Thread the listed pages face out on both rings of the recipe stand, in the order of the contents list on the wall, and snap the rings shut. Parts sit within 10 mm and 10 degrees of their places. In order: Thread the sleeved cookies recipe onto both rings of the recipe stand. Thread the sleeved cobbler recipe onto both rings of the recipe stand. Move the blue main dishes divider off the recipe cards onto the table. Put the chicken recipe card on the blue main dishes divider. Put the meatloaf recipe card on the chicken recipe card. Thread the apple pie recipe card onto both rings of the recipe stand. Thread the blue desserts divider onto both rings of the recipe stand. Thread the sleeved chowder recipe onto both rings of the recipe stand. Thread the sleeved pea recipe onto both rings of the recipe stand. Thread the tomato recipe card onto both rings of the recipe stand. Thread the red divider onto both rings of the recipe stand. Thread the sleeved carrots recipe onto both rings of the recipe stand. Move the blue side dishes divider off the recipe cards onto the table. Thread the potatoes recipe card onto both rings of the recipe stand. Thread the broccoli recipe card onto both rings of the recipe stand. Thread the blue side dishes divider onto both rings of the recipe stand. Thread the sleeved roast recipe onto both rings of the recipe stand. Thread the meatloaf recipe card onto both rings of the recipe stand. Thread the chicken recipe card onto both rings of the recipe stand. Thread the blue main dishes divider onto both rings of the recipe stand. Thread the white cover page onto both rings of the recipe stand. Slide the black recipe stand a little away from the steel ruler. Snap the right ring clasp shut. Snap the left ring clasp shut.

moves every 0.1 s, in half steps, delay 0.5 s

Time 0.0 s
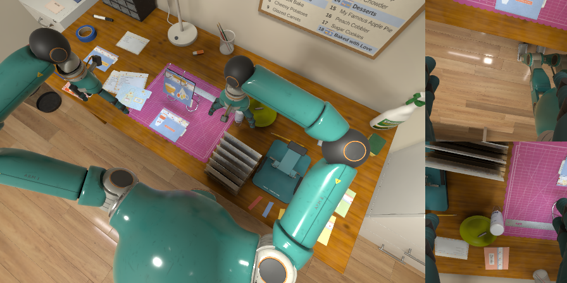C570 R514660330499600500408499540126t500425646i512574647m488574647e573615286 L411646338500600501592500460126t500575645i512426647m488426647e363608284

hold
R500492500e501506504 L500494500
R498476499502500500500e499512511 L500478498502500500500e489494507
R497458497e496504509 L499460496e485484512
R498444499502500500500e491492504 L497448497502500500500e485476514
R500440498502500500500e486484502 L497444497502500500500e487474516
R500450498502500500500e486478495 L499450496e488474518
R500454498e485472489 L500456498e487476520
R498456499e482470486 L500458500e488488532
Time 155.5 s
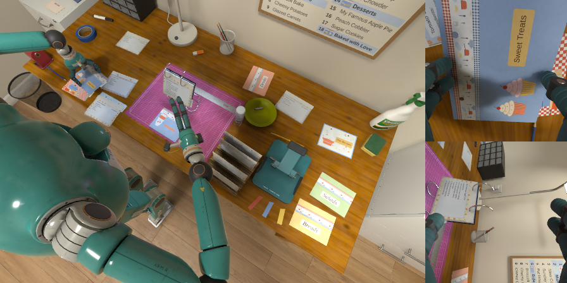C570 R468663335464515592504402518119t500431646i512568647m488568647e496642207 L333722421500600500435500424098t500559646i512444647m488444647e276637379

hold
hold
hold
hold
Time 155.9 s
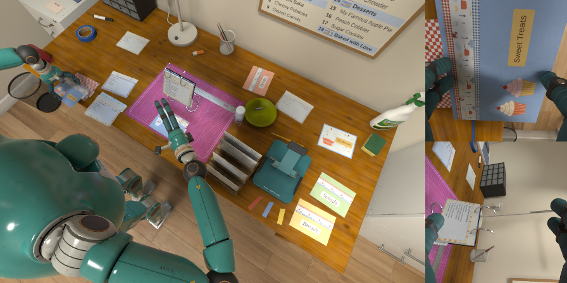C570 R458662333454515587502402518119t500431646i512568647m488568647e502642211 L314721403501600501445501417098t500559646i512444647m488444647e263637356

hold
L501514504
L504528507
L506542507
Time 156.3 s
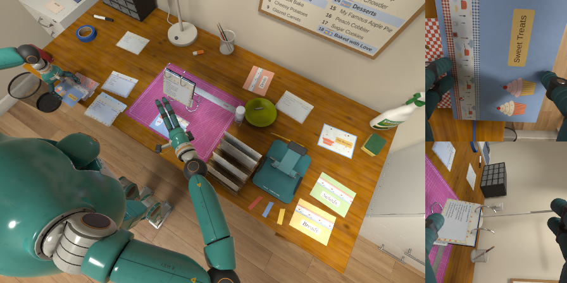C570 R458663334454515587502402518119t500431646i512568647m488568647e502642211 L315721405500600500444500417098t500559646i512444647m488444647e263637356

L503550503
L500542502
L500526500
L500510500
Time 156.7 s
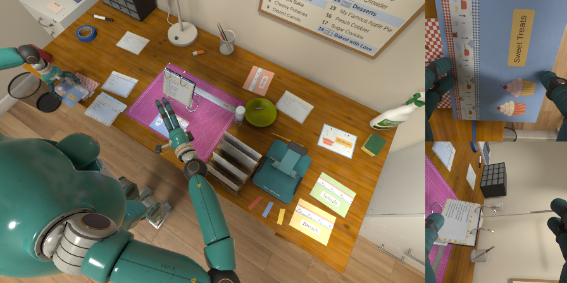C570 R458663334454515587502402518119t500431646i512568647m488568647e502641211 L315722405500600500444500417098t500559646i512444647m488444647e264638357

L500504500
hold
hold
L500498500
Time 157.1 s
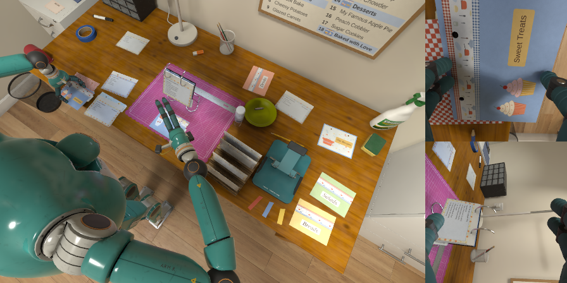C570 R458663334454515587502402518119t500431646i512568647m488568647e502642211 L315732406500600500444500417098t500559646i512444647m488444647e265646357

L500496500t500495501i500504501m500503501
L500492500t500499500i500499500m500499500
L500488500t500502500i500496500m500496500
L500482500t500503499
L500478498
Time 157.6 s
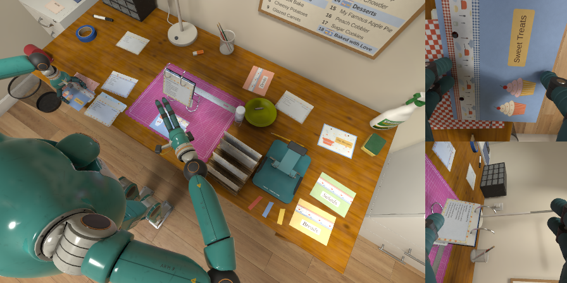C570 R458663334454515587502402518119t500431646i512568647m488568647e502642211 L316733406500600500444500417098t500559646i512444647m488444647e266647357

L500486498
L500496500
hold
hold
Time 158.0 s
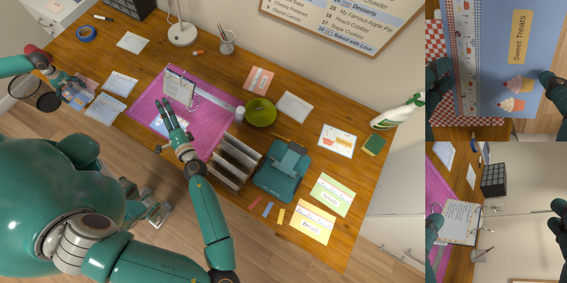C570 R458663334454515587502402518119t500431646i512568647m488568647e502642211 L316731406500600500444500417098t500559646i512443647m488443647e265646357

R496500516500508500500 L495492495503500497500t500493500i500503500m500503500
R489500536500518500500 L488484486510502491500t500492500m500504500
R481500563505530503500 L482480480517504485500t500494500i500503500
R478502584509540504500 L479484476524504479500t500498500i500504500m500504500e471400466
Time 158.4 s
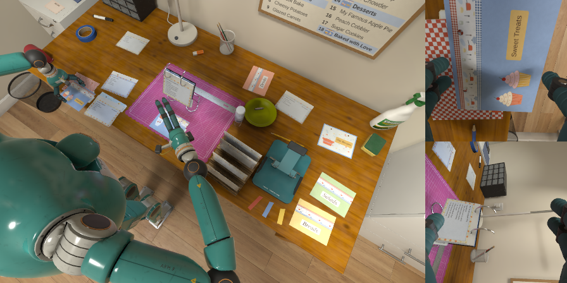C570 R458663334454515587502402518119t500431646i512568647m488568647e502642211 L315729406500600500444500417104t500561645i512440647m488440647e265644357

R477502588507542504500 L480492478523504478500m500504500e487396472
R478502584505540503500 L480496485524504479500i500504500m500504500
R480512582501538504500 L483510482520502480500t500498500i500504500m500504500
R480494573498536499500 L489500488522504480500t500497500i500504500m500504500e506450490
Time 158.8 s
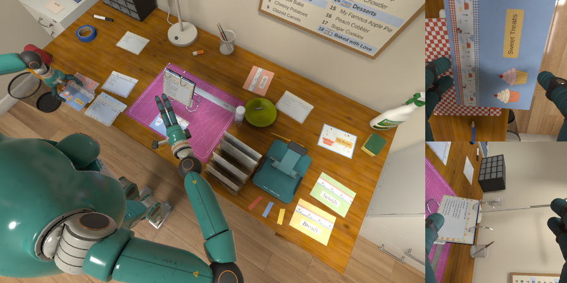C570 R457663339462515591504402517119t500431646i512568647m488568647e503641214 L314726404504600505444507418095t500555645i512443647m488443647e263640355

R482500565491532496500 L486506485518504483500t500497500i500504500m500504500e482496470
R479500561488530495500 L484506486518504483500t500497500i500504500m500505500e462522450
R476502566484534496500 L480506485520504480500t500497500i500504500m500505500
R473498579480544495500 L477506483527504477500t500497500i500504500m500505500
